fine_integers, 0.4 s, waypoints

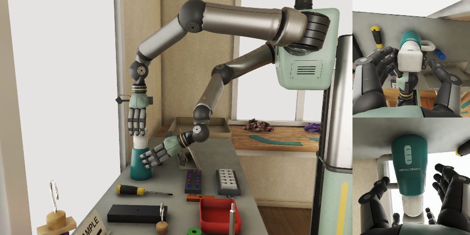R 624 194 91, 88 12 -46, -14 99 0, 99, tips 0 -59 145, 23 58 147, 0 58 147, -23 58 147. L 660 196 206, -1 1 -100, 17 -99 -1, 77, tips 0 48 145, 23 -47 147, 0 -47 147, -23 -47 147. Base. Camera 224 1163 436, 28 -95 -17, -96 -28 0
62445,19435,9093,-1497,20423,846,9909,0,-5915,14534,2303,5764,14651,0,5764,14651,-2303,5764,14651,66016,19624,20555,-31245,-2629,91,7746,0,4840,14517,2303,-4677,14676,0,-4676,14676,-2303,-4676,14676,0,0,0

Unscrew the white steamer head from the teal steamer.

66303,20007,7156,-1599,20314,1012,7286,0,-4652,14487,2303,4248,14647,0,4248,14647,-2303,4249,14647,65945,19627,16583,-31242,-2481,23,6378,0,3979,14517,2303,-3862,14676,0,-3862,14676,-2303,-3862,14676,13,-5,0
